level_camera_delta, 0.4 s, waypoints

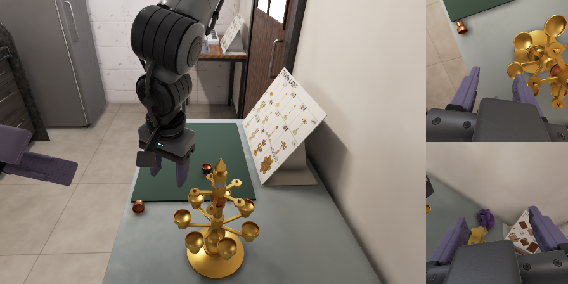R -167 167 212, 98 17 -10, 8 -79 -61, 94. L -82 366 432, -5 98 16, 91 11 -40, 52. Base. Camera 597, 2 55 84, 100 -3 0

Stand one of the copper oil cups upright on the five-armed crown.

R500500500500500500500 L412624563514445499500 B500500500
